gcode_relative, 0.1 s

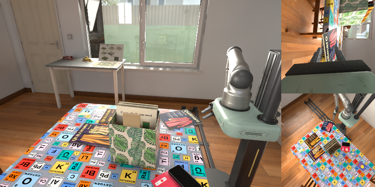R 152 -181 35, 84 43 -34, 31 16 94, 46. Base. Camera 462 968 691, 13 -90 -40, -99 -15 0

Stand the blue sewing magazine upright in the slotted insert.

G91 G1 X1.4 Y0.1 Z-6.2 A2.2 B-4.1 C0.2 S45.8
